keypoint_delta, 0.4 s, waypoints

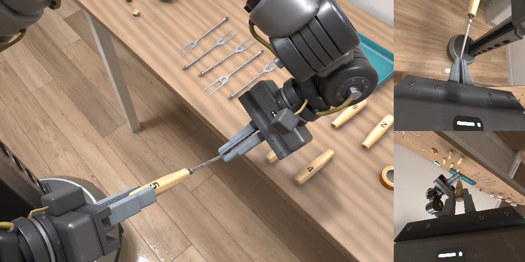R -98 440 186, 65 47 59, -73 59 33, 19. L 24 521 295, -71 68 -18, -51 -32 80, 3. Camera 664, -5 84 54, 100 5 0

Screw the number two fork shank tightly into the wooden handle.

R500498502484527498516474504 L477492531543519439544506448
